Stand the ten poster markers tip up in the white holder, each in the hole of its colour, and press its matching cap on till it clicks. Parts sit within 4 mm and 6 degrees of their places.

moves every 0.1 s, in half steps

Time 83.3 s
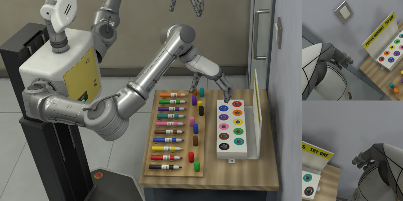C539 R527733543500600500592500460104t509490633i525612635m507613635r489613631e447711493 L514720662500600500408500539104t509510633i525388635m506387635r489387631e449697743

R496498499 L496498499
B498497505
B494488519
L494498500 B488477537
B483467552
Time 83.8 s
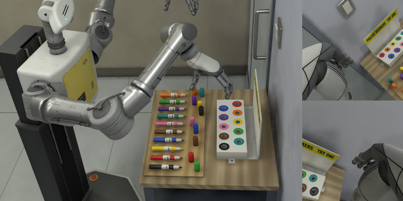C539 R528733549499600500594501467104t509490633i525612635m507613635r489613631e449711493 L506721668499600500406499533104t509510633i525388635m506387635r489387631e439697743

B480460562
B480458566
B480460564
L504502501 B483466555
B487475540
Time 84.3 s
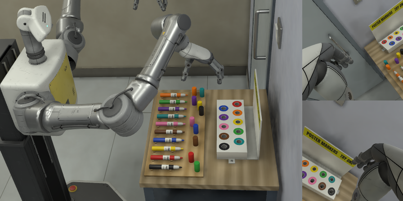C539 R522733566500600500599500488104t509490633i525612635m507613635r489613631e458711496 L475720677500600500401500512104t509510633i525388635m506387635r489387631e394697738

B494487521
hold
hold
hold
hold
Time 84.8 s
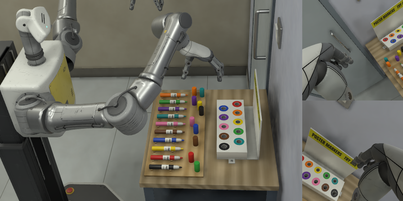C539 R522733569499600500599500490104t509490633i525612635m507613635r489613631e460711496 L473721679499600500400499510104t509510633i525388635m506387635r489387631e387697736

hold
hold
hold
hold
hold
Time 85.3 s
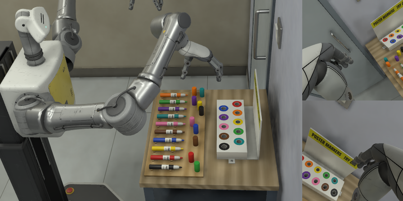C539 R522733568500600500599500490104t509490633i525612635m507613635r489613631e460711496 L473720678499600500400499510104t509510633i525388635m506387635r489387631e386697736

hold
R485508475510500501500
R474522454519502504500
R465534429529502507500
R459540415536502509500
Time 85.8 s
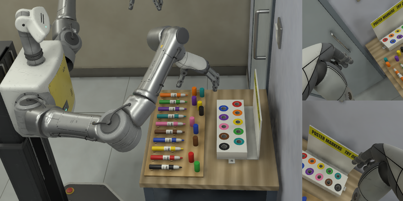C539 R516738559497599514599505489104t509490633i525612635m507613635r489613631e456717485 L473720678500600500400500510104t509510633i525388635m506387635r489387631e386697736

R454544411537502510500
R454544414537502510500
R455544417537502510500
R456544415540502510500
R456546415540502510500
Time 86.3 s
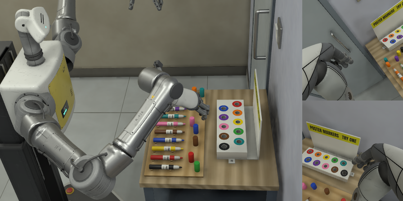C539 R505749539491588546598515491104t509490633i525612635m506613635r489613631e436735459 L473720678500600500400500510104t509510633i525388635m506387635r489387631e386697736

R456546415539502511500
R456546415537502510500
R456546418539502509500
R456548418539502509500e400566461
R456548418539502511500
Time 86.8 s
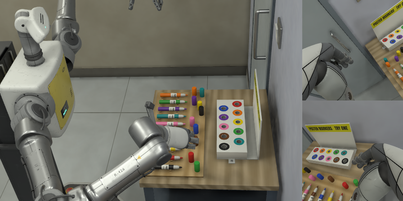C539 R494760519486568572597525496104t509490633i525612635m506613635r489613631e409750444 L472720678500600500400500510104t509510633i525388635m506387635r489387631e386697736

R456548418539502511500
R456550418539502509500
R455550420539502509500
R456550421537502510500
R462542432530500509500
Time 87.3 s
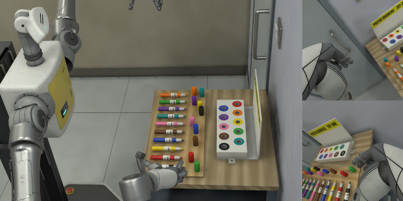C539 R483771500484540590595533503104t509490633i525612635m506613635r489613631e386766441 L472720678500600500400500510104t509510633i525388635m506387635r489387631e387697736

R470532450523500505500
R483516474513500504500
R494506492506498503500
hold
hold
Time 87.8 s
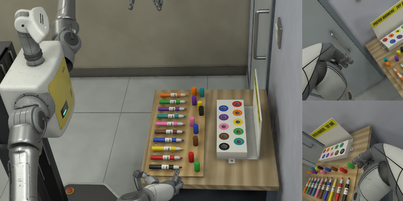C539 R481774495482532593594534506104t509490633i525612635m506613635r489613631e382772442 L473720678500600500400500510104t509510633i525388635m506387635r489387631e387697736

hold
hold
R496498502
R496496502
R496496502
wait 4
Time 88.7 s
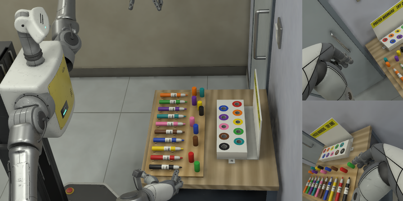C539 R480774495482532593594534506104t509490633i525612635m506613635r489613631e381772442 L472720678500600500400500510104t509510633i525388635m506387635r489387631e387697736

L499502499497500500500
L503504491493502502500
L507508484489504503500
L512512478483504503500
L515516473479504505500
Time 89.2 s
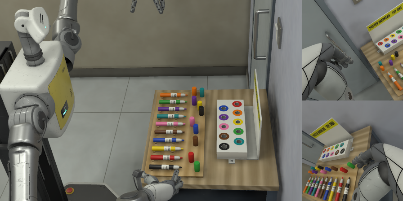C539 R480774495482532593594534506104t509490633i525612635m506613635r489613631e381772442 L475722674497600491401498512104t509510633i525388635m506387635r489387631e390700737

L516518463473506508500
L518520454469508510500
L522520447464508510500
L523520440459508514500e560546509
L524520430457508517500e568550506
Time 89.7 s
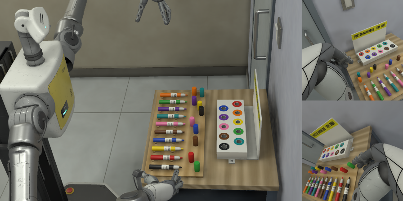C539 R480774495482532593594534506104t509490633i525612635m506613635r489613631e381772442 L480727659485591462402493520104t509510633i525388635m506387635r489387631e403710740

L525518420454508520500e578558501
L525516414450508524500e581562496
L525512406447510527500e583564490
L523510399446508532500e590566480
L523508393448508536500e597570470
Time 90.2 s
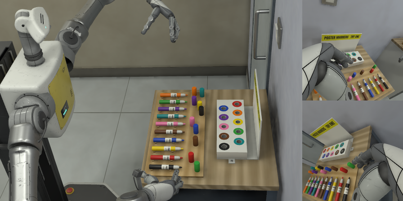C539 R480774495482532593594534506104t509490633i525612635m506613635r489613631e381772442 L485730636464565433407482532104t509510633i525388635m506387635r489387631e424725738

L523506385448508542500e602574458
L521506378448508547500e603580448
L519502371451506556500e601578436
L512478369448502577500e595576427
L506440388449498608500e578560431
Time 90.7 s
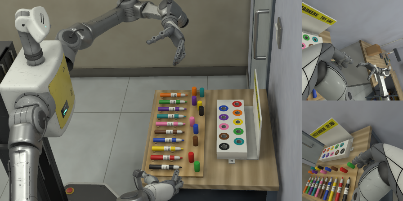C539 R480774495482532593594534506104t509490633i525612635m506613635r489613631e381772442 L490725600441498419429454553104t509510633i525388635m506387635r489387631e450743724

L510414422454498632500e556546443
L519410447460502643500e542532455
L532420456467508650500e538532453
L542442457474516654500e538532451
L546462453480524656500
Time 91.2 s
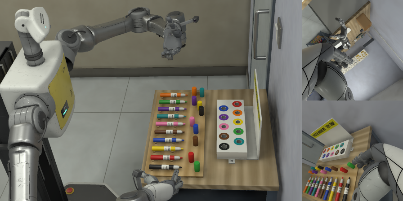C539 R480774495482532593594534506104t509490633i525612635m506613635r489613631e381772442 L500703586494426432518433572104t509510633i525388635m506387635r489387631e462751710

L545490446486532659500
L539508438490540660500
L531526431493546660500
L532534437495540646500e526522448
L541534453496526616500e517506467
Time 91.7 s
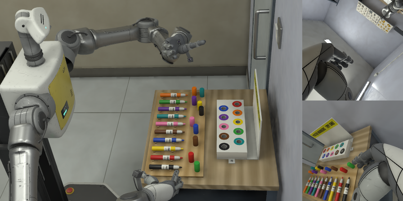C539 R480774494482532593594534506104t509490633i525612635m506613635r489613631e381772442 L513709569556463426583519553104t509510633i525388635m506387635r489387631e470758697

L544538467499514589500e512498478
L547550467504508581500e512496478
L555566444517504587500e521498457
L557576419532504592500e533496427
L536580405540508592500e536496408
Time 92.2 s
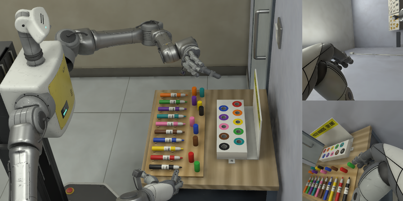C539 R480774495482532593594534506104t509490633i525612635m506613635r489613631e381772442 L526725556560513421556564553104t509510633i525388635m506387635r489387631e476756686

L505580406543512589500e532494407
L473574415544516585500e528490406
L444566426545522580500e522486409
L421552441544524573500e518482413
L415542459545524563500e511482426
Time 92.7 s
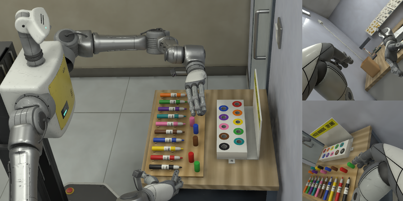C539 R480774495482532593594534506104t509490633i525612635m506613635r489613631e381772442 L516746534515572432516566574104t509510633i525388635m506387635r489387631e482754663

L423534486546520554500e508480442
L437526509547516544500e505476456
L447518525545512537500e504478463
L453512530544512530500e503480465
L459508533539510525500e503480467
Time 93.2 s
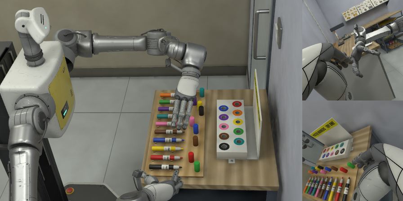C539 R480774495482532593594534506104t509490633i525612635m506613635r489613631e381772442 L497755537473591470508533594104t509510633i525388635m506387635r489387631e484749652

L463504531538508521500e502478472
L467500529535506519500e500484473
L470498529530506514500e502484472
L475498526526506513500e501488476
L480496525520506511500e501486482
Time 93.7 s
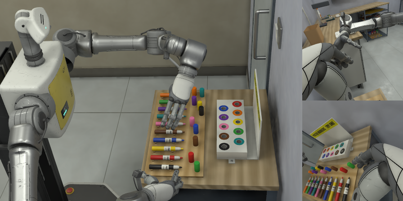C539 R480774495482532593594534506104t509490633i525612635m506613635r489613631e381772442 L489755545458591497510508599104t509510633i525388635m506387635r489387631e484745647

L484496520517504508500e499492486
L488494516514502505500e499492486
L490496510510502504500e499498483
Le500498489
hold
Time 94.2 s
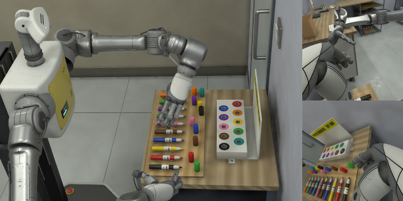C539 R480774495482532593594534506104t509490633i525612635m506613635r489613631e381772442 L487755548455589505511500599104t509510633i525388635m506387635r489387631e484743645

hold
hold
hold
L497498503
L495498506
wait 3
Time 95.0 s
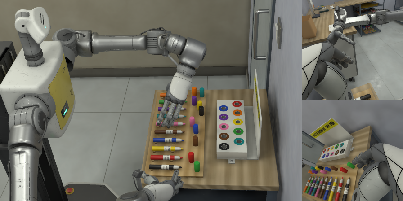C539 R480774495482532593594534506104t509490633i525612635m506613635r489613631e381772442 L487755548455589505511500599104t509510633i525388635m506387635r489387631e484744646

hold
Li499500500m500505500r500501500
Li496500500m499530495r499519501
Li494500500m499557473r499551488
Li493500500m500554455r500565456
Lm501529455r501544447
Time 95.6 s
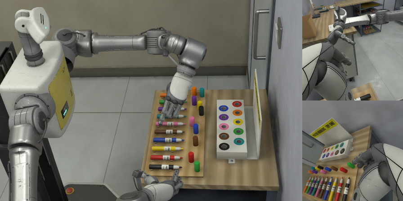C539 R480774495482532593594534506104t509490633i525612635m506613635r489613631e381772442 L487755548455589505511500599075t509510633i518389635m506450598r488452601e484744646

Lm501508474r502515461
hold
Lm500501497r501500493
Lr500499495
Lm500500499
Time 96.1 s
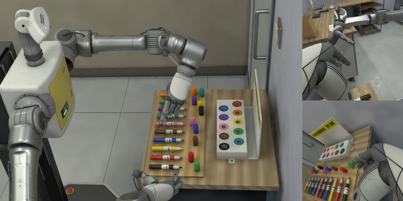C539 R480774495482532593594534506104t509490633i525612635m506613635r489613631e381772442 L487755548455589505511500599073t509510633i516388634m506453581r490457572e484744646

L497508503t501495501i500508502
L497532503t501492501i500512502
L499564501t502490501i500513501
L499588501t502490500i500511500
L497602503t502491500i500509500
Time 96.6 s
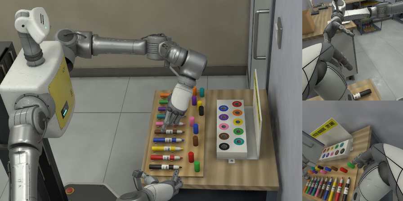C539 R480774495482532593594534506104t509490633i525612635m506613635r489613631e381772442 L487769548455589505511500599051t511497634i516405636m506453580r489456571e483751647

L497606503t502491500i500509500
L497600503t502491500i500510500
L497592503t502490500i500510500e489550503
L497584503t502491500i500510500e489544503
L497576503t502491500i500506500e489540500
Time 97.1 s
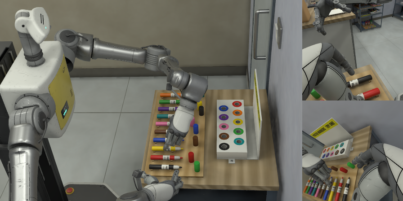C539 R480774495482532593594534506104t509490633i525612635m506613635r489613631e381772442 L487794548455589505511500599029t513482634i517420636m506453580r489456571e481766649

L499568501t501492500i499506500e489536500
L499558501t501497500i500502499
L497542503t500494498i501513497m500500499r500500499
L497520503t500501500i500501500m501500500r500501500
L497504503t500498501m500500501
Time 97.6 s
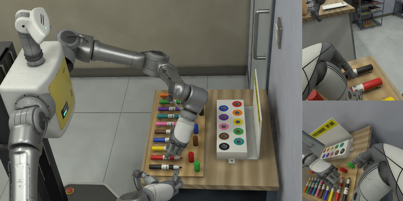C539 R480774495482532593594534506104t509490633i525612635m506613635r489613631e381772442 L487805549455589505511500599019t514476634i517428635m507453580r489457571e478773650

Lt500492499i500505499m500500499r500500499
Lt501498500i500499500m499500500r500499500
hold
Lm500500501r500500501
hold
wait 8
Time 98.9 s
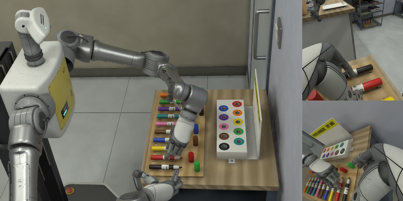C539 R480774495482532593594534506104t509490633i525612635m506613635r489613631e381772442 L487805549455589505511500599018t515474634i517425635m507453580r489457571e478773650

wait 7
R499498504
hold
hold
hold
L499516501t500497500i499503500
L499532501497500500500t501495500i500505500
